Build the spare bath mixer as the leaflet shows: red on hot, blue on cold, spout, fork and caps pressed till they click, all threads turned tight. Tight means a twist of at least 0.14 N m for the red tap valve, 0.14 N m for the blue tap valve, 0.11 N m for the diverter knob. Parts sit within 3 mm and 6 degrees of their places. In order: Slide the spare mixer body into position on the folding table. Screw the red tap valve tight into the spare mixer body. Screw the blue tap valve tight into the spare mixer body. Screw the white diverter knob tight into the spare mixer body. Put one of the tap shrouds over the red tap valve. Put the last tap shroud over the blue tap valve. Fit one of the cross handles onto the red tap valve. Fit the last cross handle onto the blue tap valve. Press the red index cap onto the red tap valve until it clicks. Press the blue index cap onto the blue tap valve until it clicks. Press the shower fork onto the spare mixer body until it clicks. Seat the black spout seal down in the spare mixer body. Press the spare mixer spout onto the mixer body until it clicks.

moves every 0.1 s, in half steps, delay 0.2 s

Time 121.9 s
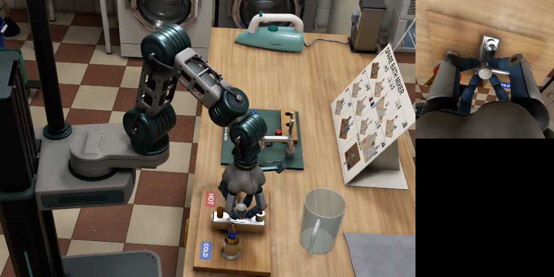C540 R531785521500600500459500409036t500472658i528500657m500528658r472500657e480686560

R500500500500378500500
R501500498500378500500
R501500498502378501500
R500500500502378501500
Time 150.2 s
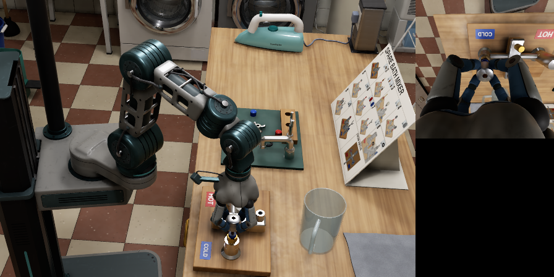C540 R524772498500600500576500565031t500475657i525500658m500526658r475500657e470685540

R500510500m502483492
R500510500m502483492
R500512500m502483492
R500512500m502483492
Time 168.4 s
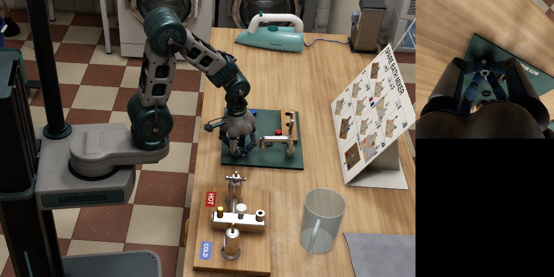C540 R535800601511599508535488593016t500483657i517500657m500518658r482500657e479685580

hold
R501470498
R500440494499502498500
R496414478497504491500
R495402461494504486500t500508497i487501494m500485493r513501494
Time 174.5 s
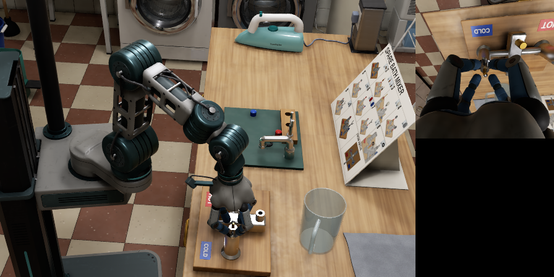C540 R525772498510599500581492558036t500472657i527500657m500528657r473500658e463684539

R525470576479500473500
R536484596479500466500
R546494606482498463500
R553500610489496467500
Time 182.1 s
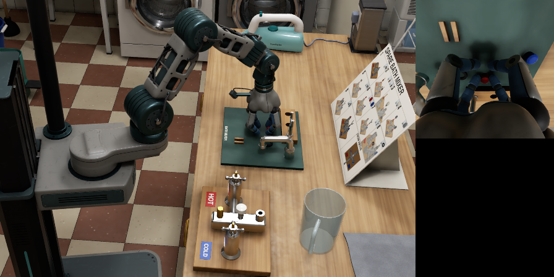C540 R556800629507600501575494566039t500471657i527500656m500529657r471500657e498695601

R502500499r501500500
R511500499501500504500
R521500500500500508500t500504500i496500500m500496500r505500500
R527502500499500510500t500504499i495500499m500494499r506500498
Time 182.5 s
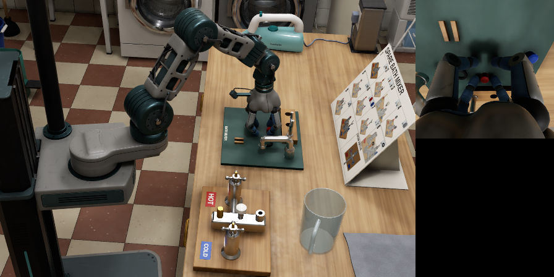C540 R557800629506600501575495566043t500469657i531500657m500531657r469500658e500696601

R525502499500500508500t500503500i497500500m500496500r503500500
R517502499t500505499i493500498m500493498r508500498
R507500498499500502500t500499500i501500500m500501500r499500500
Rt500499501i501500501m500501501r499500501
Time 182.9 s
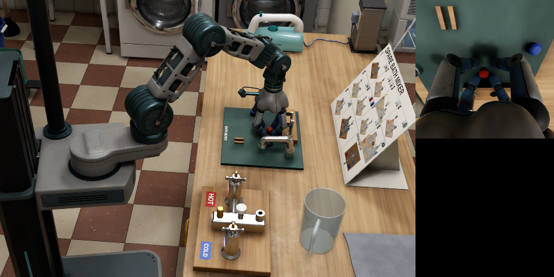C540 R562801629500600500575500566033t500474657i527500657m500526657r474500657e505700602

Rt500503501i498500501m500498501r502500501
Ri497500501m500497501
Rt500506500i496500500m500496500r505500500
Rt500506500i496500500m500495500r505500500
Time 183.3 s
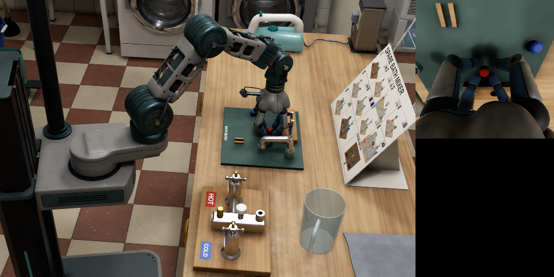C540 R562801629500600500575500566029t500476658i525500657m500524657r476500657e505700602

Rt500506500i495500500m500495500r505500500
Rt500506500m500495500r505500500
Rt500506500i496500500m500495500r505500500
Rt500501499i495500500m500500499r501500500
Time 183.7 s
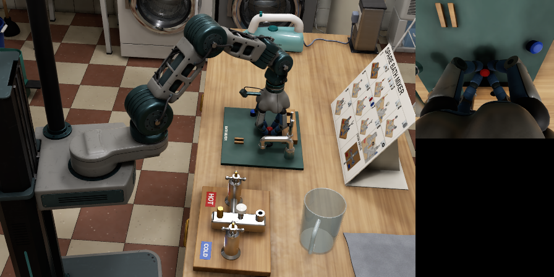C540 R562801629500600500575500566018t500483658i520500657m500520658r481500658e505700602

Rt500500499i495500500m500500499
Rt500506497i495500498m500492497r507500497
Rt500512495i488500493m500483493r516500492
Rt500514494i485500491m500481491r519500490
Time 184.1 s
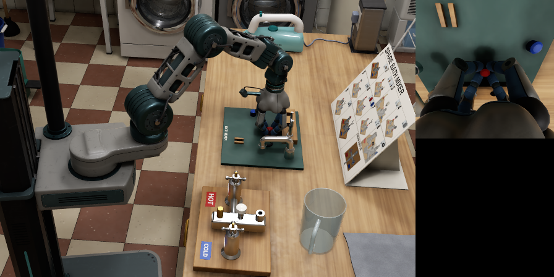C540 R562801629500600500575500566017t500483658i518500658m500520658r481500658e505700602

Rr517500491
Rr517500491
Ri485500492
Rm500481491r518500491
Ri484500491m500481490r518500490
R498494499t500513494m500480490r519500490
R499470498501500498500t500513493i483500490m500480489
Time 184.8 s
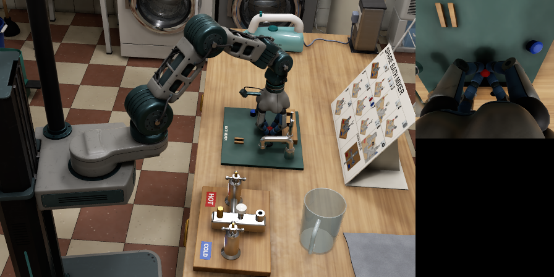C540 R562801629500600500575500566014t500485658i517500657m500518658r483500657e505700602

R496442493502500494500t500514493r520500489
R490414478506500487500m499479489
R480400461509500478500i482500490m499479488
R472402441510500467500t500515492i481500489m499477487r522500488
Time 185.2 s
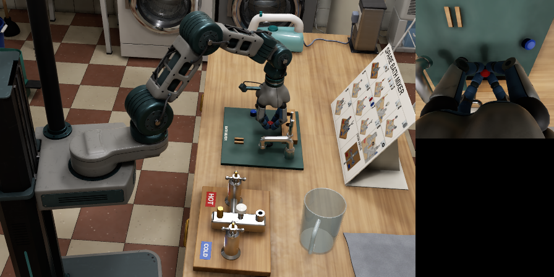C540 R561790627505600502575495566014t500485658i517500657m500518658r483500657e499694598

R466414427510500461500i480500489m499476487r523500487
R459430413508502459500m499476487
R456442403506502460500i480500488m499476487
R451458393502502467500
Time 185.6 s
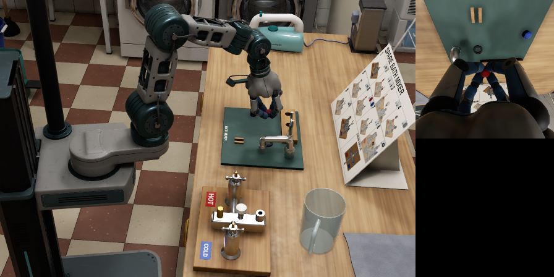C540 R555771613532594509571470564014t500485658i517500657m500518658r484500657e472684581

R450474387495502475500
R450488383489504488500
R450496383487504502500
R452498381487504517500
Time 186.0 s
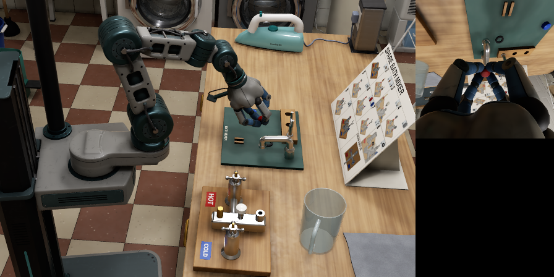C540 R546764589550587507565458564014t500485658i517500657m500518658r484500657e447688567

R454500382487504529500
R458498389490502539500
R463498399495502544500
R467504409500502548500
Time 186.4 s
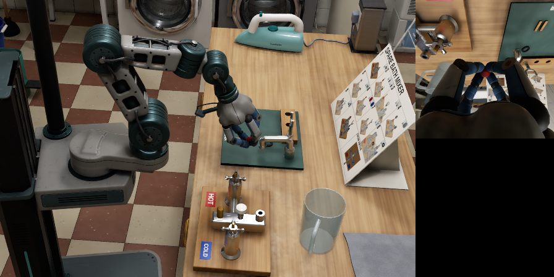C540 R536764564534594499571475565014t500485658i517500657m500518658r484500657e443689563

R472510420503500545500
R480516442504500535500
R487520461504500522500
R493514481501500511500m499476487
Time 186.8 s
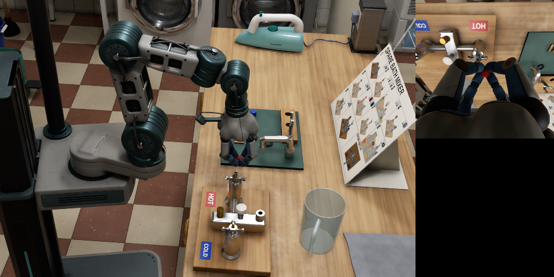C540 R529766547505600500576496565014t500485658i517500657m500518658r484500657e457685559

R497504495499500504500m499476487
R499500502m499476487
Rm499476487
Rm499476486
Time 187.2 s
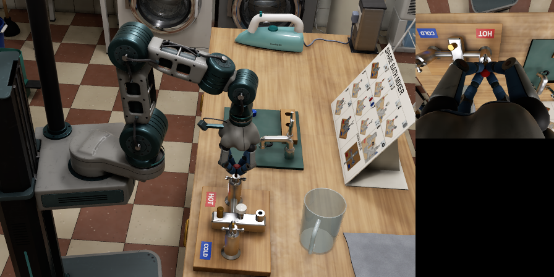C540 R528768545500600500576500565014t500485658i517500657m500518658r484500657e460684558

Rm499476486
Rm499476486
Rm499476486
Rm499476486
R500504500m499476486
R498508499m499476486
R499512498m498476486
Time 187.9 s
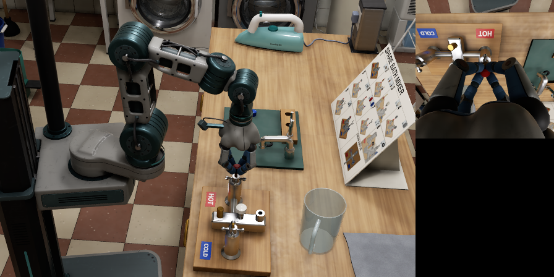C540 R528769545500600500576500565014t500485658i517500657m500518658r484500657e460684558

R501512498m498476486
R500512500m498476486
R500512500m498477487r523501487
R500512500m498476487r523501487
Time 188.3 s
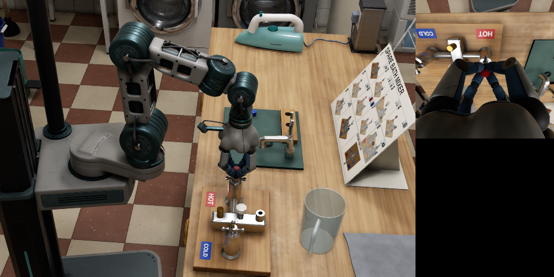C540 R528771545500600500576500565013t500485658i517500656m500518657r484500657e461684558

R500510500m498476487r523501487
Rm498476487r523501487
Rm498476486r523501487
Rm498476486r523501487
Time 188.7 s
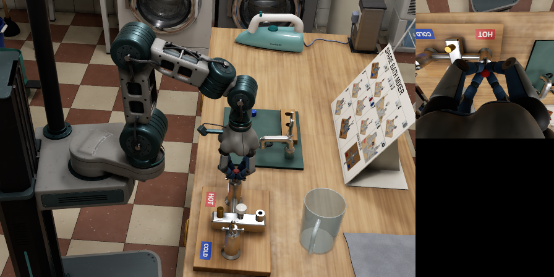C540 R528773545500600500576500565014t500485658i517500656m500518658r484500657e461684558

Ri480501489m498476486r523501487
R500502500t499521488i472501482m498468479r530501480
R500506500t499531479i459500467m499455464r543500464
R500510500t499534475i455500461m499452457r547500458
R500514500m499452457r547500458
R500516500i456500461m499452457
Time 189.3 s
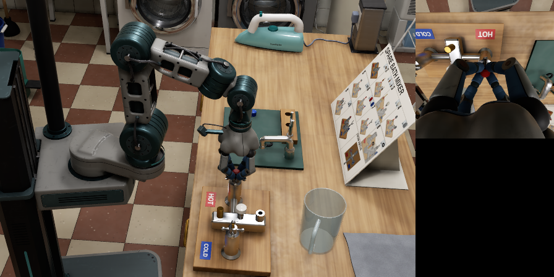C540 R528773545500600500576500565012t500486657i516500656m500517657r484500657e461684558

R500520500m499452457
R500524500t500534474i456500460m500453458
R500528500
R500530500
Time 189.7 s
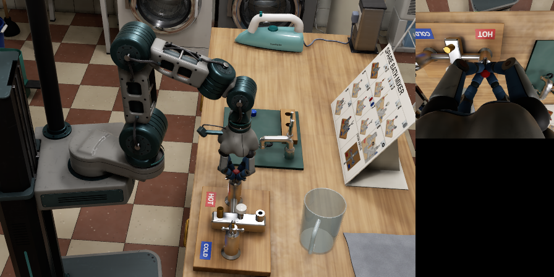C540 R528774545501600500576500565012t500486657i516500656m500517657r485500657e462684558

hold
hold
R500514500
R500498500
R500496500
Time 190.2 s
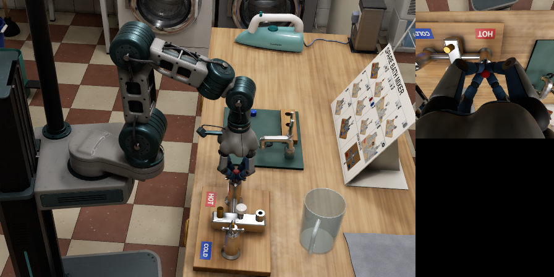C540 R528774545501600500576499565012t500486656i515500656m500517657r484500657e461684558

hold
hold
R500500500t500527482i464500473m500461471r538500471
Rt500510495i486500493m500485492r515500492
Rt500499500i501500500m500501500r499500500
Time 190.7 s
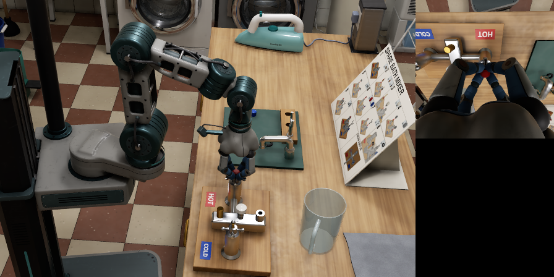C540 R528774545500600500576500565012t500486657i516500656m500517657r484500657e461684558

Rt500497500i503500500m500503500r497500500
R500500500t500496500i505500500m500505500r495500500
R500494500i501500500m500501500r499500500
R502474509501500496500t500493500i507500500m500506500r495500500
R504456520502498488500i504500500m500503500r495500500
